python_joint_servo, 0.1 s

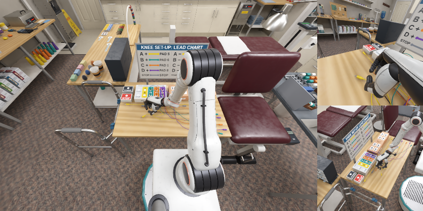R joints -8 37 124 -60 -46 70, 526 247 64, -17 39 -91, 81 58 9, 2, tips 24 49 155, 25 85 157, 9 61 105, -14 57 94, -30 55 84. Torso joints 567. Base. Head 0 54. Camera 14 157 864, 58 0 -81, 0 -100 0
arm.servo_j([-0.134, 0.651, 2.160, -1.046, -0.797, 1.220])
arm.gripper.move(0.002)
arm.move_thumb(0.024, 0.049, 0.155)
arm.move_index(0.025, 0.085, 0.157)
arm.move_middle(0.009, 0.061, 0.105)
arm.move_ring(-0.014, 0.057, 0.094)
arm.move_little(-0.030, 0.055, 0.084)
torso.move(0.567)
base.move(0.000, 0.000, 0.000)
head.move(0.001, 0.951)

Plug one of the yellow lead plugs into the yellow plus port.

arm.servo_j([-0.132, 0.713, 2.090, -1.182, -0.770, 1.349])
arm.move_index(0.025, 0.084, 0.156)
arm.move_middle(0.009, 0.062, 0.106)
